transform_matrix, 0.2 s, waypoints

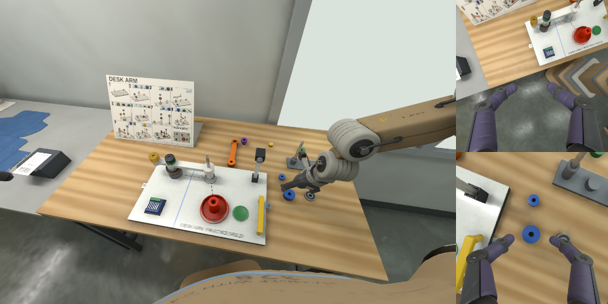R 335 -317 893, 30 -2 -95, -6 -100 0, 60, tips 0 -39 146, 0 38 147. L 357 357 1189, 23 -19 -95, -64 -77 0, 50, tips 0 34 146, 0 -33 147. Base. Head -13 49. Camera 93 -17 1433, 64 -15 -75, -22 -98 0
right matrix: 0.953 -0.058 0.297 0.335 -0.054 -0.998 -0.020 -0.317 0.298 0.003 -0.955 0.893; gripper: 0.060; thumb: 0.000 -0.039 0.146; index: 0.000 0.038 0.147
left matrix: 0.735 -0.638 0.230 0.357 -0.610 -0.770 -0.190 0.357 0.298 -0.001 -0.954 1.189; gripper: 0.050; thumb: 0.000 0.034 0.146; index: 0.000 -0.033 0.147
base: 0.000 0.000 0.000
head: -0.222 0.849

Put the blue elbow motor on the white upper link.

right matrix: 0.953 -0.058 0.297 0.336 -0.054 -0.998 -0.019 -0.316 0.298 0.002 -0.955 0.878
left matrix: 0.735 -0.638 0.230 0.357 -0.609 -0.770 -0.191 0.357 0.299 0.000 -0.954 1.189
